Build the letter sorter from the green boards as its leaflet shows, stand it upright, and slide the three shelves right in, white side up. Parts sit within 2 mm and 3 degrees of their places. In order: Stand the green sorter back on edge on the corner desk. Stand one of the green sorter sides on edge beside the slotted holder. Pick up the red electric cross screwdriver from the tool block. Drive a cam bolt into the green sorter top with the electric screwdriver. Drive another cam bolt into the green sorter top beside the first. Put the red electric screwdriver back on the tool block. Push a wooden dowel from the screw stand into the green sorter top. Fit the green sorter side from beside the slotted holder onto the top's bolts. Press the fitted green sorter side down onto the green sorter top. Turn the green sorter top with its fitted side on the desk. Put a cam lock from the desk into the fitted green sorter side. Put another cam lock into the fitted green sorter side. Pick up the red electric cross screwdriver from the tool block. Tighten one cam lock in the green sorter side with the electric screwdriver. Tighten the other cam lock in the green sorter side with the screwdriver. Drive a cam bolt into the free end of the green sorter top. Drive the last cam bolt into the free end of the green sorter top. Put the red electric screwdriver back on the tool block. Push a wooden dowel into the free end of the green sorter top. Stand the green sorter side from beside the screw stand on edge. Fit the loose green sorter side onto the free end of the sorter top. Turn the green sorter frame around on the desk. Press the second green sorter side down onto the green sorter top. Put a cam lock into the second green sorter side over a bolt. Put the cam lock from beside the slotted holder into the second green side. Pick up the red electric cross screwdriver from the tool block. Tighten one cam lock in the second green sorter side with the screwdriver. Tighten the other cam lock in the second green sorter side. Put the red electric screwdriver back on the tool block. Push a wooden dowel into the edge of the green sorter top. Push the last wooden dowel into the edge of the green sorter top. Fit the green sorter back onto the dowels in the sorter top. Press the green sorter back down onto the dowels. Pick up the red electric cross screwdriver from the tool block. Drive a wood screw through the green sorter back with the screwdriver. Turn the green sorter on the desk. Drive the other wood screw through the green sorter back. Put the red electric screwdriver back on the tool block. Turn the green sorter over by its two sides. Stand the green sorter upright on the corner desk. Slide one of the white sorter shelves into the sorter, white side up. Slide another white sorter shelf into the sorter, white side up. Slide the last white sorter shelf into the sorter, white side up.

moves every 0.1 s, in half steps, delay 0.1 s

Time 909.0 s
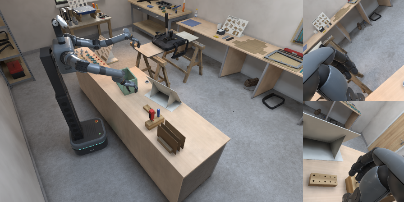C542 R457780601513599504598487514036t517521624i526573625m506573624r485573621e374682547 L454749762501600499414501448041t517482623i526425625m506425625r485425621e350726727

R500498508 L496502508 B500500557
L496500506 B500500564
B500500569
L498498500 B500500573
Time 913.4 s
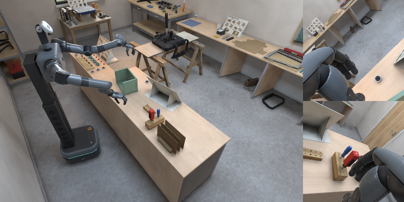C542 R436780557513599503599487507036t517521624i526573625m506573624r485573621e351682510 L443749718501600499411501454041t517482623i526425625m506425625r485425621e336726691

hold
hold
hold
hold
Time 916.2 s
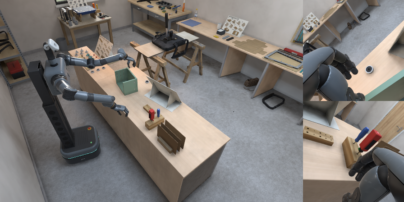C542 R436822558513599503599487508036t517521624i526573625m506573624r485573621e352722511 L443791719501600499411500454041t517482623i526425625m506425625r485425621e336767692

R500540500e500540500 L500540500e500540500
R500540500e500540500 L500540500e500540500
R500540500e500540500 L500540500e500540500
R500538500e498540500 L500538500e500540500
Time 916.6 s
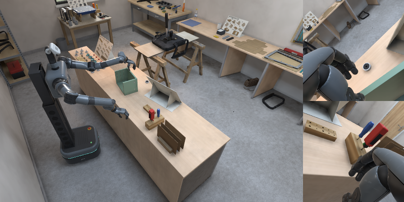C542 R436831558513599503599487508036t517521624i526573625m506573624r485573621e352731511 L443800719501600499411500454041t517482623i526425625m506425625r485425621e336776692

R500534500e496540498 L500534500e502540500
R498528500e494536496 L500528500e502534500
R498518500e496524498 L498518500e500522500
Re500510500 Le500510500
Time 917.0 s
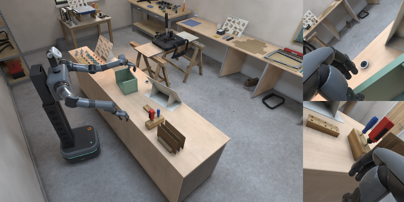C542 R436837558513599503599487508036t517521624i526573625m506573624r485573621e351738511 L443806719501600499411500454041t517482623i526425625m506425625r485425621e336782692

R500502500
hold
L500502500
hold
hold
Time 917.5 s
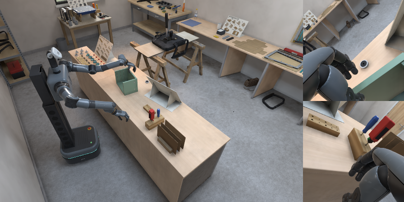C542 R436837558513599503599487508036t517521624i526573625m506573624r485573621e351739510 L443807719501600499411501454041t517482623i526425625m506425625r485425621e336784692

L498498508
L494494520502498500500
L492492524502496500500
L494494522
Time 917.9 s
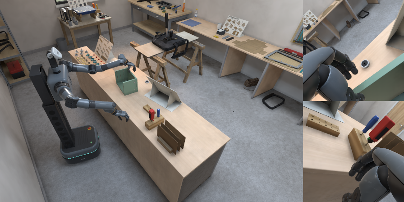C542 R436837558513599503599487508036t517521624i526573625m506573624r485573621e351739510 L442806721501600500411501453041t517482623i526425625m506425625r485425621e336783692

L496496514
hold
hold
hold
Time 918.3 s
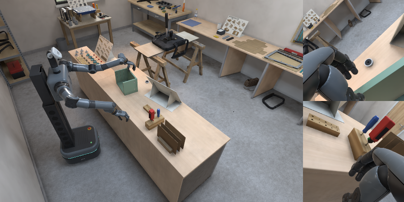C542 R436837558513599503599487508036t517521624i526573625m506573624r485573621e351739511 L441805724501600500412501452041t517482623i526425625m506425625r485425621e336783694

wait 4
L496518506502498502500t500495500i500504500m500504500r500504500
L494536510i500505500m500505500r500505500
L494552508500500502500t500499500i500501500m500501500
L498558504t501490498i500505499m500503499
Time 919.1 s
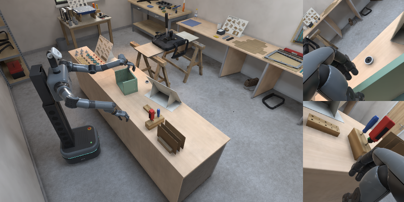C542 R436837558513599503599487508036t517521624i526573625m506573624r485573621e351739511 L441809726500600501412500452034t517478623i526428625m506428625r485428621e335785694

L498564502t500499500i500502500m500501500
L500560500t500494499i500504499m500503499
L500550500t501485497i499509498m500506499
L500536500t500502501i500499501m500500501
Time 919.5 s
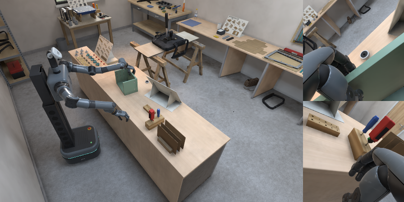C542 R436837558513599503599487508036t517521624i526573625m506573624r485573621e351739511 L440824726499600500412500452025t517473623i525432624m506431624r485430621e333790693

L498520500t500507502i500496501m500498501
Lt500509502
Lt500504500
L500500500
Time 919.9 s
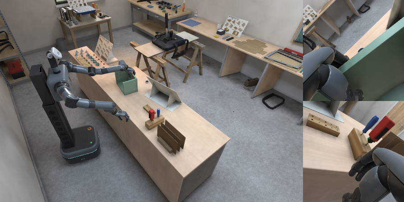C542 R436837558513599503599487508036t517521624i526573625m506573624r485573621e351739511 L440828726500600500412500452030t517476624i526430625m506430625r485430621e333791693

Lt500495500i500502500m500503500r500502500
Li500504500m500505500r500505500
Lt500495500i500504500m500505500
Lt500495500i500504500m500505500r500505500
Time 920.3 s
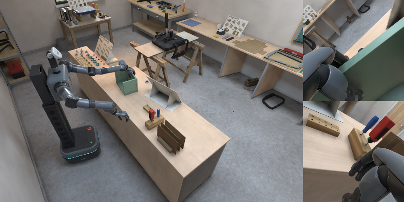C542 R436837558513599503599487508036t517521624i526573625m506573624r485573621e351739511 L440828726500600500412500452022t517472624i525433625m506434625r486434621e333791693

Lt500495500i500504500m500505500r500505500
Li500504500m500505500r500505500
Lt499500500i500505500m500505500r500505500
Lt500501500i500505500m500501500r500505500
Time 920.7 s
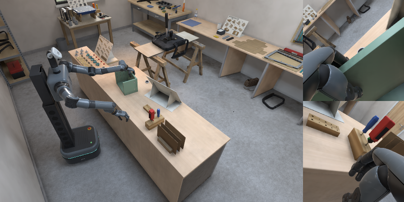C542 R436837558513599503599487508036t517521624i526573625m506573624r485573621e351739511 L440828726500600500412500452014t517469624i525438625m506439625r486439621e333791693

Li500505500r500499500
Lt501490498i500504499m500504499r500502499
Lt503471489i499513494m500509496r500504498
Lt506457477i498522489m500514493r500506498
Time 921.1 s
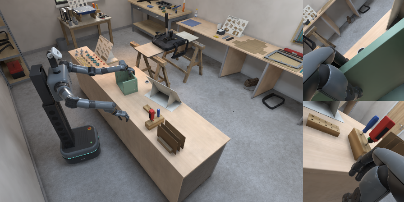C542 R436837558513599503599487508036t517521624i526573625m506573624r485573621e351739511 L440828726500600500412500452010t517467624i525441624m506440625r486440621e333790693

Lt507454472i498526487m500516492r501507498
Li498526487m500516492
Lr501507497
Lr501508497
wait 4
L498496500
L488486494504500492500
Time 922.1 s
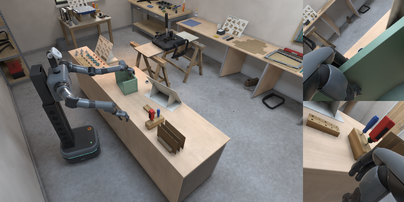C542 R436837558513599503599487508036t517521624i526573625m506573624r485573621e351739511 L440828726500600501412500452009t516466623i525441624m506440625r486440621e332791693

L474472488510500482500
L460456480512498476500
L452444473514498472500
L448442471516500470500
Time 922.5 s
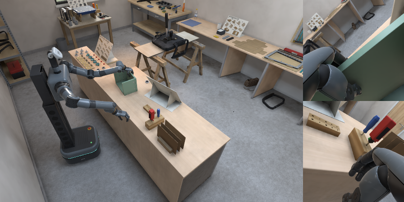C542 R436838559513599503599487508036t517521624i526573625m506573624r485573621e351739511 L435823723513599508413515452009t517466623i525440624m506440625r486440621e320807693

L448450471516500470500
L448458471516500470500
L446464471516500470500
L442466469516500470500e426544499
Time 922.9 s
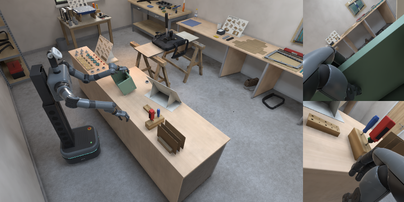C542 R436838558513599503599487508036t517521624i526573625m506573624r485573621e351739511 L425815718534592520420540456009t517466623i525440624m506440625r486441621e305820691

L442472469514500472500e424538503
L442480469514500472500e422536493
L440484469514500470500e420532485
L440490469516500470500e416526487
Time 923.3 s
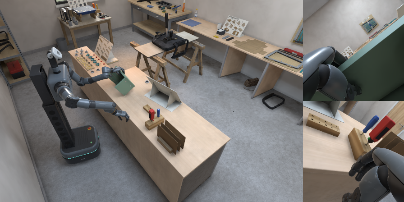C542 R436838558513599503599487508036t517521624i526573625m506573624r485573621e351739510 L415811712551581529429559461009t517466623i525440624m506440625r486441621e292827691

L440494469516500472500e416524481
L440500469514500472500e418522467
L440506471514500472500e416516463
L440512473514500472500t507456474i498527486m500517491e418504489
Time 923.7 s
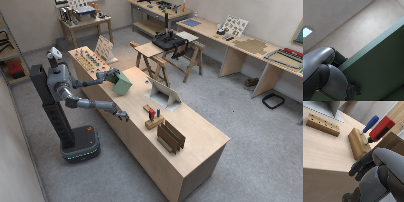C542 R436838558513599503599487508036t517521624i526573625m506573624r485573621e351739510 L402809705568563538445577469009t517466623i525440624m506440625r486441621e274832685

L442516473514500472500e422494513
L444522475514500472500e432486529
L446528477514500472500
L450532479512500472500
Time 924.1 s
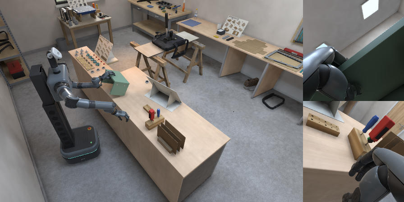C542 R436837558513599503599487508036t517521624i526573625m506573624r485573621e351739510 L390810698579542544463591480009t517466623i525440624m506440625r486441621e257831686

L452534481512500472500
L456536484512500472500
L464536488512500476500
L472530492508500480500
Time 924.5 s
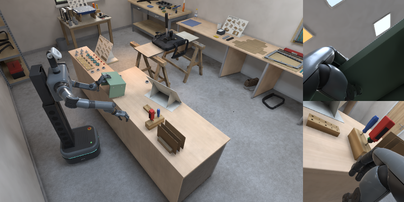C542 R436837558513599503599487508036t517521624i526573625m506573624r485573621e351739511 L379815692586519548483598491009t516466623i525441624m506441625r486441621e249827695

L480526494506500484500
L490524500506500486500
L502522508506498486500
L522512522
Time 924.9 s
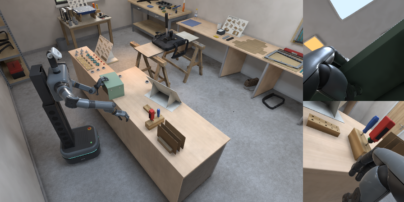C542 R436837558513599503599487508036t517521624i526573625m506573624r485573621e351739511 L373821690588504548496600498009t516467623i525441624m506441624r486441621e249826698

L538504534
L540504536
L532502530
L518502518
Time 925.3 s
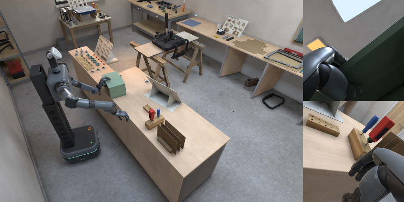C542 R436837558513599503599487508036t517521624i526573625m506573624r485573621e351739511 L380821695588500548500600500009t516466623i525441624m506441624r486440621e256826700

hold
hold
hold
hold
R500498504502502500500
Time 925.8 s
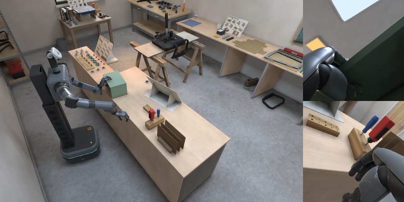C542 R436837558513599503599487508036t517521624i526573625m506573624r485573621e351739510 L381821696588500548500600500009t516467623i525441624m506441624r486440621e257826700

R498496510508504502500
R496494520514506504500
R496492530522510504500
R494486540530516506500
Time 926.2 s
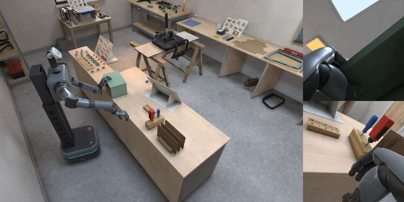C542 R435836563511599513599488502036t517521624i526573625m506573624r485573621e351739510 L381821696588500548500600500009t516467623i525441624m506441624r486440621e257826700

R491480550536520510500
R493472560544522512500 Lt509456474i498526487m500516492
R493464566552526513500
R495454568558530515500
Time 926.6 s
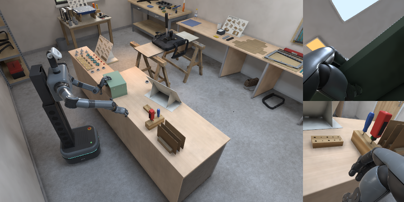C542 R433830576508590543598500482036t517521624i526573625m506573624r485573621e350739510 L381821696588500548500600500009t517467623i525441624m506441625r486440621e257826700

R497442572564534519500e492508492
R501432572568536523500e492508492
R505422568574538525500e492504494
R511410564580542527500e492504494
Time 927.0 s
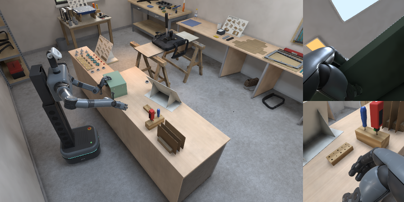C542 R433816591510565576590526465036t517521624i526573625m506573624r485573621e349740509 L381821696588500548500600500009t517467623i525441624m506441625r486440621e257826700

R515398556584544531500
R520392544586544535500
R526388532590546539500
R530388516592546541500
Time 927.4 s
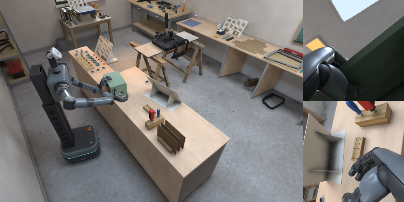C542 R438788603534506594561574473036t517521624i526573625m506573624r485573621e347740507 L381821696588500548500600500009t517467623i525441624m506441625r486440621e257826700

R534388502596546543500
R536396488597546547500
R534406476597546549500
R534414466599544551500
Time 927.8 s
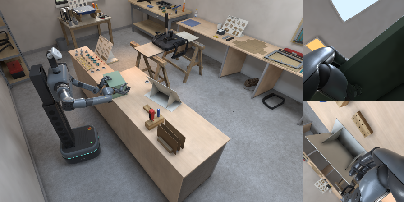C542 R446766600565468569531594515036t517521624i526573625m506573624r485573621e345741506 L381821696588500548500600500009t517467623i525441624m506441625r486440621e257826700

R532428458597542553500 Lr501509496
R529446452597542555500
R525458452597542555500
R519474452593540555500
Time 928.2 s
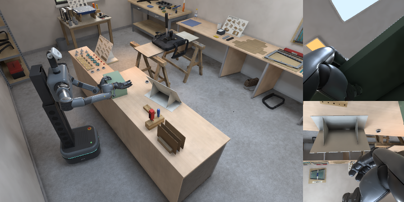C542 R454752588594470516509568573036t517521624i526573625m506573624r485573621e343740505 L381821696588500548500600500009t517467623i525441624m506441625r486441621e257826700

R512486456591538553500e490500494
R504500462589536553500e490502494
R498512466583534553500e488496496
R494514472579536553500e488494496
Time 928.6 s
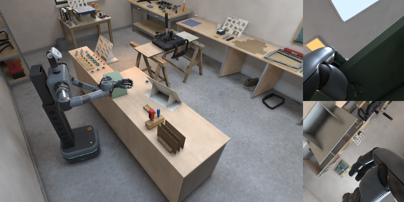C542 R456751577597514482517511598036t517521624i526573625m506573624r485573621e340739504 L381821696588500548500600500009t517467623i525441624m506441625r486441621e257826700

R488522478575536553500e490492498
R482530480571536551500e488492496
R478532480567538549500e486492496 Le500504494
R474538476561540549500
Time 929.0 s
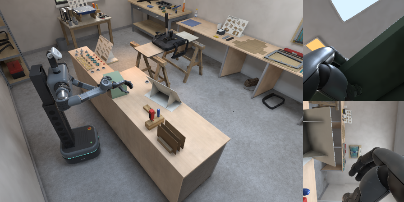C542 R452759572576562480547470583036t517521624i526573625m506573624r485573621e338738503 L381821696588500548500600500009t517467623i525441624m506441625r486441621e257826700

R472538476553542547500
R470542474547544547500
R470542468540546542500
R470538468532544536500e484482502
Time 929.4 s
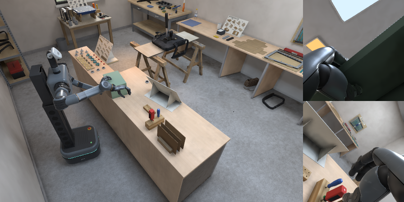C542 R444770565539592492584468543036t517521624i526573625m506573624r485573621e333734502 L381821696588500548500600500009t517467623i525441624m506441625r486441621e257827700

R472534472524538530500e486480504
R476530476518532526500e490484504
R482520480512528520500e494488504
R486516484508522514500
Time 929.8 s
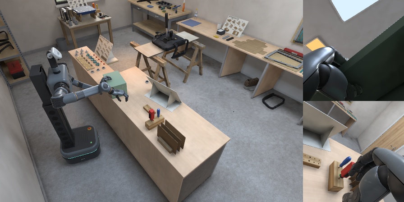C542 R438777559519598499597481516036t517521624i526573625m506573624r485573621e331730503 L381821696588500548500600500009t517467623i525441624m506441625r486441621e257826700

R490512490506514510500
R494506496504508506500
hold
hold
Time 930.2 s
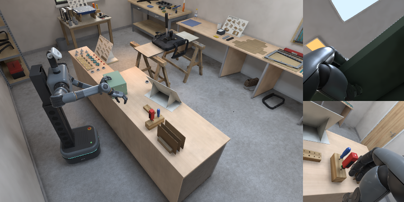C542 R436778558514599502599486508036t517521624i526573625m506573624r485573621e330730503 L381821696588500548500600500009t517467623i525441624m506441625r486441621e257826700

hold
hold
hold
R500500504
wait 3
L500498500500500500500
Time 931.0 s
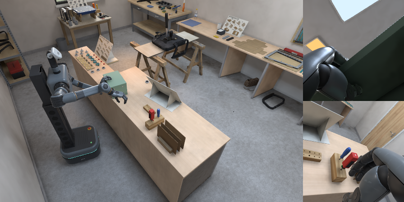C542 R436778558514599501599486508036t517521624i526573625m506573624r485573621e330730503 L381821696588500548500600500009t517467623i525441624m506441625r486441621e257826700

hold
hold
R500498500
L500500502t505467485i499518492m500512495r500506497
R500496500 Lt501490497i500506498m500504498r500502499
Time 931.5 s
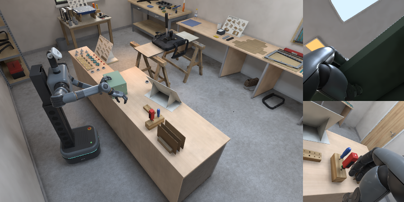C542 R436778558514599501599486508036t517521624i526573625m506573624r485573621e330730503 L381821696588500548499600500009t517467623i525441624m506441625r486441621e256826700

R500492500 Lt500501500i500499500m500499500r500499500
R500488502 Lt500501500i500499500m500499500r500499500
R500486502 Lt500501500i500498500m500498500r500498500
R500484500 L500502500t500501500i500498500m500498500r500497500
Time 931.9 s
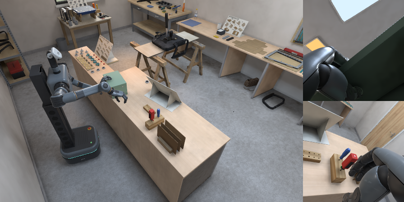C542 R436776558514599501599486508036t517521624i526573625m506573624r485573621e330730503 L381821696588500548499600500014t517470624i525439624m506439625r486439621e257826700

R500482500 L496502498t500506500i501494500m500494500r499494500
R500478500 L480502490t500511500i501487500m500489500r499489500
R500476500 L460502482498500498500t500509500i501489500
R500472500 L440500471i501495500
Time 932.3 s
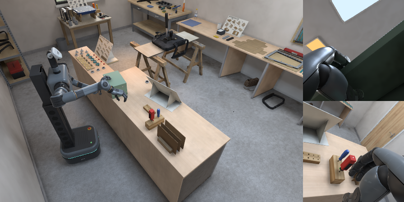C542 R436771558514599502599486508036t517521624i526573625m506573624r485573621e330730503 L377822694588500548500600499034t517478624i526428624m506429625r485429621e253826699

R500470500 L434488467500502500500t500501500
R500468500 L452452487502508502500
R500464500 L478420514502512504500e458466536
R500466500 L502398532502514504500e473462546
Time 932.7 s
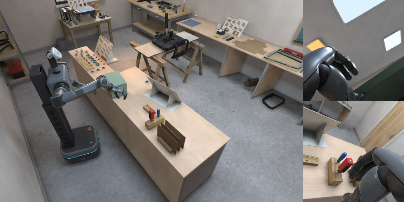C542 R436765558514599502599486508036t517521624i526573625m506573624r485573621e331730503 L367815690589502545498600500042t517486624i526427624m506427625r485427621e244823701

R500464500 L516386540502516504500t500493499e487458554
R500464500 L522386544500518506500e497456556
R502464500 L524388544500518508500t500499500e499454554
R502464500 L525388546500518508500e507456550
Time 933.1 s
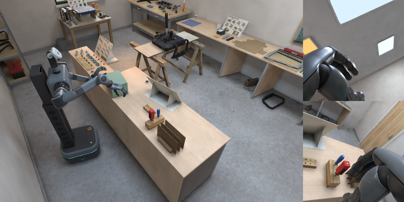C542 R436757558514599502599486508036t517521624i526573625m506573624r485573621e333733503 L371788700595507532492600501035t517479623i526427624m506427625r485427621e240811715

R500464500 L529390546500518510500
R500466500 L537394548498518514500
R500464500 L547402551494520520500e541458546
R500466502 L561428547486520530500e549420569
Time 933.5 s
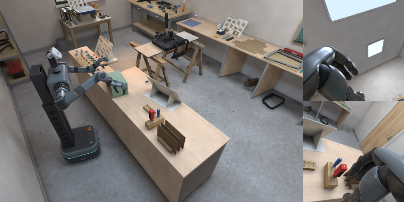C542 R436748558514599502599486508036t517521624i526573625m506573624r485573621e337737503 L379765710597519516481598500036t517479624i526427624m506427625r485427621e246802726

R502468500 L574458543482518538500e553374581
R502468500 L574500539476510544500e545350569
R502464500 L568538537469502550500e545352547
R500464500 L552564541467492552500e542370526
